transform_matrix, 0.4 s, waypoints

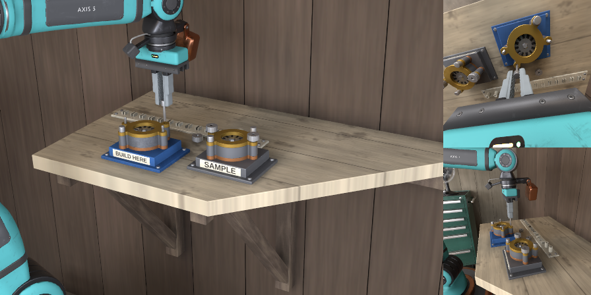R 417 -161 127, 0 0 -100, 10 100 0, 12. Camera -925 -918 712, 83 38 -42, 41 -91 -2
matrix: -0.995 0.099 -0.002 0.417 0.099 0.995 0.000 -0.161 0.002 0.000 -1.000 0.127; gripper: 0.012

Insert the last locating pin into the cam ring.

matrix: -0.995 0.100 -0.001 0.418 0.100 0.995 0.000 -0.162 0.001 0.000 -1.000 0.123; gripper: 0.000
